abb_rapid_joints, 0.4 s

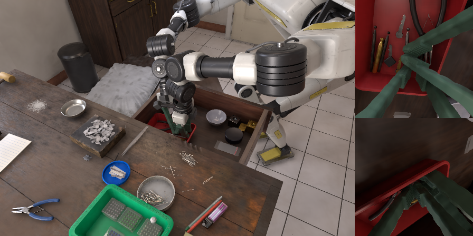R joints 123 -13 -83 48 -60 5 -73, 676 237 25, -1 58 -81, -65 61 44, 0. L joints 147 33 -116 94 -68 17 114, 641 252 23, -8 -11 -99, -59 -80 14, 10. Torso joints 143. Camera 798 868 762, -14 -68 -72, -97 25 -5
T_ROB_R: MoveAbsJ [123.1,-12.9,-82.7,48.1,-60.1,4.9,-73.1], vmax, fine, tool0;
T_ROB_R: g_MoveTo 0.0;
T_ROB_L: MoveAbsJ [147.4,33.4,-115.9,94.5,-67.7,17.1,114.4], vmax, fine, tool0;
T_ROB_L: g_MoveTo 9.7;
Set_torso [142.9];

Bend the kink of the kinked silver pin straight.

T_ROB_R: MoveAbsJ [122.9,-13.0,-82.9,47.9,-59.8,4.9,-73.2], vmax, fine, tool0;
T_ROB_L: g_MoveTo 9.9;
